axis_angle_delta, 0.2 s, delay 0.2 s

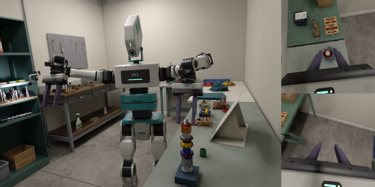R 570 -382 1120, 46 -7 -88, -14 -99 0, 56. L 654 301 1049, 43 -11 -90, -26 -96 0, 50. Base. Camera 1417 246 1325, -97 -16 -19, -15 99 -7

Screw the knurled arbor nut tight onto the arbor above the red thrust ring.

right position: 0.0 0.0 0.0
left position: 0.0 0.1 2.0; rotation: -0.42 0.58 -0.70 0.1
base: 0.0 0.0 0.0
